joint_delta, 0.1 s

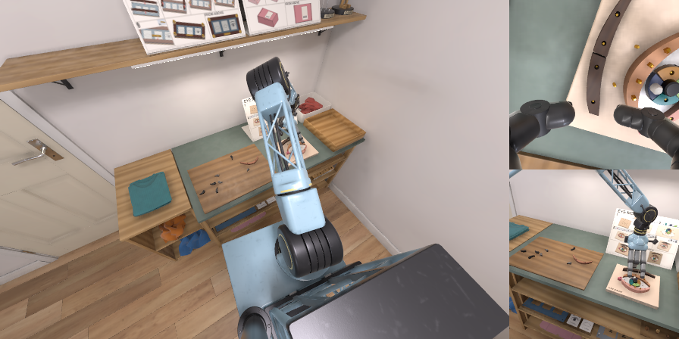R joints 5 59 -33 82 36 51 107, 757 -339 81, -3 -2 -100, -91 -42 3, 39, tips 0 -32 158, 30 124 157, 0 31 160, -30 124 158. Torso joints 521. Camera 8 177 904, 55 -21 -81, -36 -93 0

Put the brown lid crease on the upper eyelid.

R483472523543483472431521t500488511i500501499m500511511r500501499
